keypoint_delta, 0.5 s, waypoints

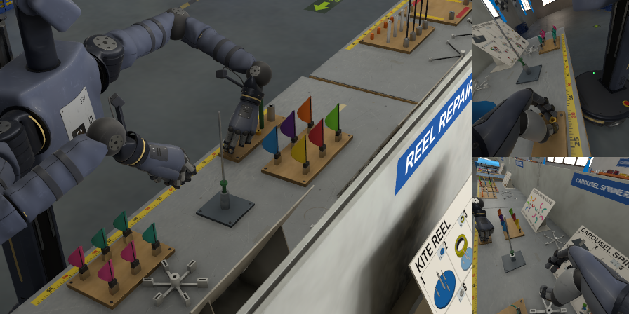R -181 870 1254, -4 91 42, 99 0 11, 33, tips 15 23 124, 24 70 125, 6 70 125, -10 40 66, -21 39 59. L -68 1110 1738, -28 96 5, 20 1 98, 8, tips 15 -34 124, 24 -57 125, 7 -58 125, -10 -40 60, -21 -40 55. Base. Camera 1139, -3 55 83, 100 5 0

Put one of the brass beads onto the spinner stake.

R500500500496500500505500501t500500500i500500500m500500500r500500500l500500500 L500470492498499489503499505t500495499i499503499m500503499r500499499l500499499 B500500500
